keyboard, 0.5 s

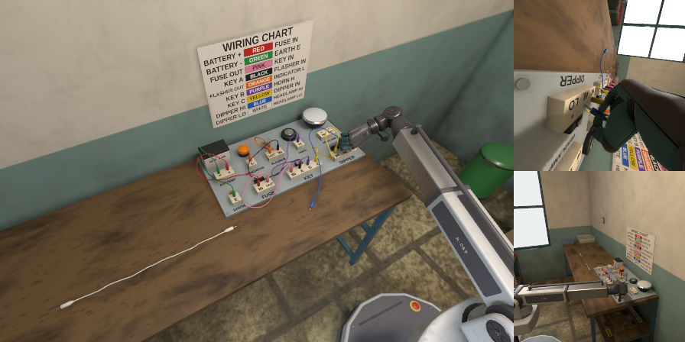R 327 777 808, -69 58 43, -54 -3 -84, 0, tips 18 37 104, 19 57 103, 7 33 76, -8 29 68, -17 31 60. Base. Camera 841, -2 76 65, 100 3 0

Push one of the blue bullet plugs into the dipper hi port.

> d8 r4 s4 i7 j10 thumb 0 2 -1 index 0 -2 -1 middle 0 0 -3 ring 0 0 -2 little 0 1 -1
